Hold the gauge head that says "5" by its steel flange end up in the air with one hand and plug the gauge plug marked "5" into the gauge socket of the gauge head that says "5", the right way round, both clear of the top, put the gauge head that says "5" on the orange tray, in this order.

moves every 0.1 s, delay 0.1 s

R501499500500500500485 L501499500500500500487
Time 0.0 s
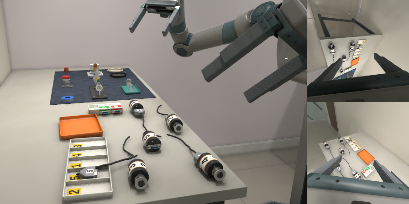C518 R494529545460561432413496548128e541552642 L534540390434568532429456445128e641552363

R501505495501498500500 L495503503497504500500
R501513487502495500471 L486510508492511500479
R501524476504492499500 L474519514486518501500
R501532469506490498485 L465525518482524501487
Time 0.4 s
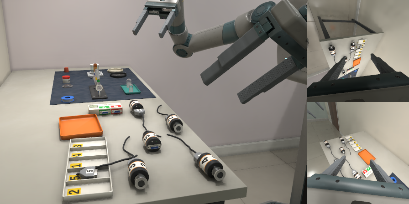C518 R494533541463563432410495544098e539554640 L529543392437570534424452457103e635552364

R501537464507488498500 L461528520479527501500
R502538462507487499484 L460528521478528501488
R502538462507486499500 L460528521477528501500
R502538462507486499485 L460528521477528502487
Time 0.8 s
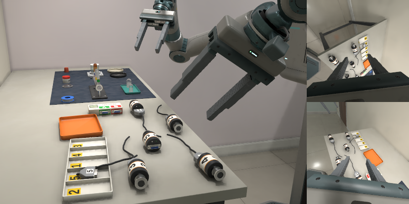C518 R494547527475570433404494529067e534559629 L515554399448579534416446498078e618550370

R502539462507487499500 L460528521478528502500
R502539461507487499485 L460529520478528501487
R502539461507487499500 L460528520478528501500
R502538462507487498500e488515459 L459528520477529502500
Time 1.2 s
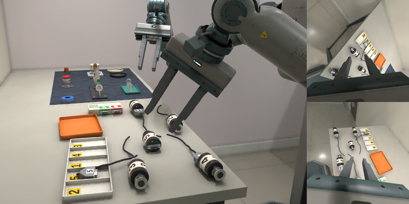C518 R495561513488576436401494512037e529564616 L500565406459587528424450542052e602547379

R502538463507487498500e489515458 L459528520477529502500
R502538462507487499500 L459529521477528502500
R502537462507487499500 L460529521477528502500
R502538462507488499500 L460528520478528502500
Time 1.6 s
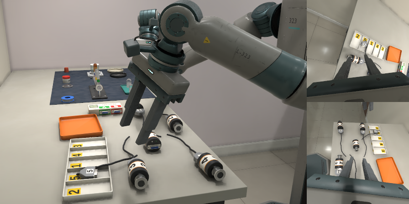C518 R495576500500581442400496495037e525569602 L485575413466592517446466577052e587543390

R502537463507488499500 L460528520478528502500
R501537463507488499500 L459528520478528502500
R501533466506489499500 L462526519479526502500
R501528471505490500500 L467522516482522502500
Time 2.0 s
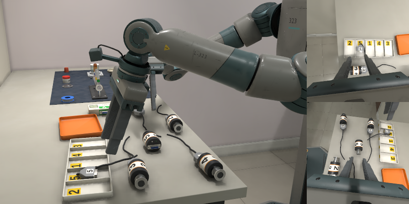C518 R495589487510586450402499479037e522571587 L470586421469595504478489597052e574539405

R502519481503494500500 L478515511487515502500
R502509490502497500500 L489506505493508501500
L498501501497503501500
L501499500
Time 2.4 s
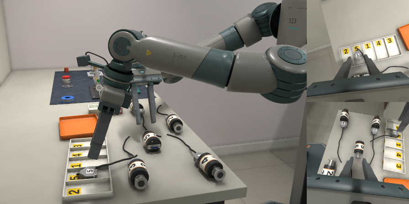C518 R495594482513588453404500474037e522571582 L464590423468595497492500600052e570537413

hold
hold
hold
R501499500
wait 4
R502498500 L503498500
hold
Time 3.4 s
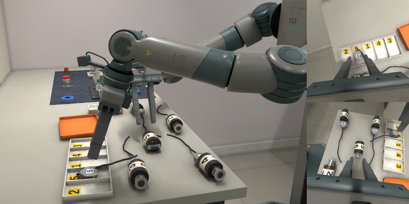C518 R495594482513588453403500474037e522571582 L464590423468595497492500600052e570538412

hold
hold
R501500499 L501500501
R502507494 L498509500
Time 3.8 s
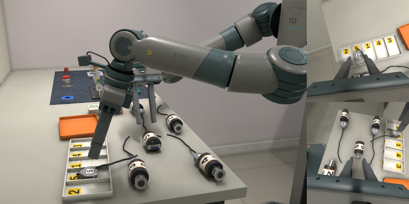C518 R495594482513588453403500474037e522571582 L464590423468595497492500600052e570538412

R504515489 L495518500
R504520487 L494523499
R504519488499500501500 L494521499
R503515491 L495517500
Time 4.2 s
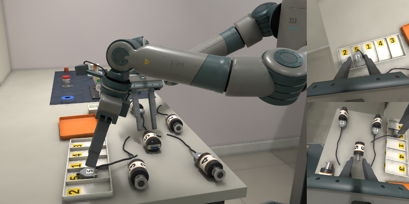C518 R496600478513587453403500474037e523574579 L462597423468595497492500600052e569540416

R503512493 L497513500
R502509495 L498510500
R502507495 L499508500
R502506496e503505493 L499506500
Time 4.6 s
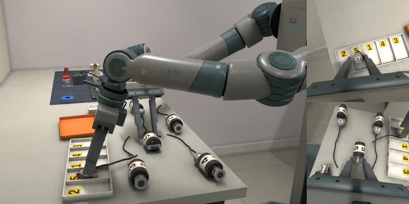C518 R497605475512587453403500474037e524576578 L460602423468595497492500600052e568541419

R502505497 L499505500
R502503498 L500503500
L501501500
hold
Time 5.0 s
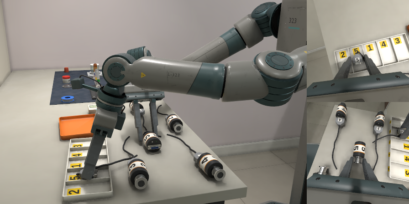C518 R497606475512587453403500474037e525577577 L460603423468595497492500600052e567542420

hold
hold
L502500500
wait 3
R501499499500500500464 L502501500501500500460
L502501500501500500460
L502500500500500500460
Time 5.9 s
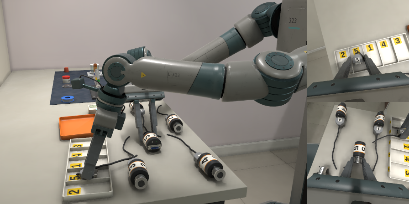C518 R497606475512587453403500474029e525577577 L460603423468595497492500600039e567542420

L502500499500500500490
L502500499500500500490
L502500500500500500490
R501497500 L502498500
R501493500 L502493500
R501488501 L502489499
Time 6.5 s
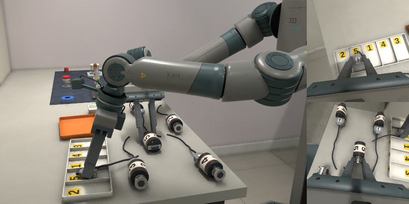C518 R497606474512587453403500474029e525577577 L460603423468595497492500600039e567542420

R502484501 L502484500
R502481502 L503481500
R501478503 L504478501
R500473504 L505473500e499485496
